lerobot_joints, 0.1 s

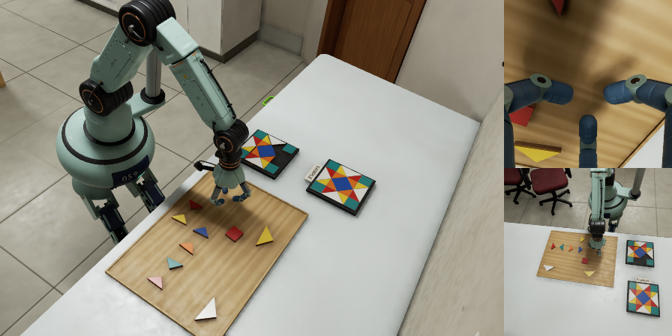R joints -14 18 114 -6 37 -75, 405 104 48, 1 -1 -100, -6 100 -1, 31, tips 0 -23 132, 21 12 132, -20 12 132. Torso joints 175. Base. Camera 987 -475 1036, -45 53 -72, 70 71 8
{"j1.pos": -14.3, "j2.pos": 18.2, "j3.pos": 113.7, "j4.pos": -5.8, "j5.pos": 37.4, "j6.pos": -75.1, "grip.pos": 22, "thumb_x.pos": 0.0, "thumb_y.pos": -23.4, "thumb_z.pos": 132.2, "index_x.pos": 20.6, "index_y.pos": 12.2, "index_z.pos": 132.4, "middle_x.pos": -20.3, "middle_y.pos": 11.9, "middle_z.pos": 132.4, "t1.pos": 175.1, "forward.pos": 0.0, "left.pos": 0.0, "turn_left.pos": 0.0}

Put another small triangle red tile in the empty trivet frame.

{"j1.pos": -6.2, "j2.pos": 18.4, "j3.pos": 112.8, "j4.pos": -3.8, "j5.pos": 37.9, "j6.pos": -86.1, "grip.pos": 22, "thumb_x.pos": 0.0, "thumb_y.pos": -23.5, "thumb_z.pos": 132.2, "index_x.pos": 20.6, "index_y.pos": 12.3, "index_z.pos": 132.3, "middle_x.pos": -20.4, "middle_y.pos": 11.9, "middle_z.pos": 132.3, "t1.pos": 175.1, "forward.pos": 0.1, "left.pos": 0.1, "turn_left.pos": 0.0}
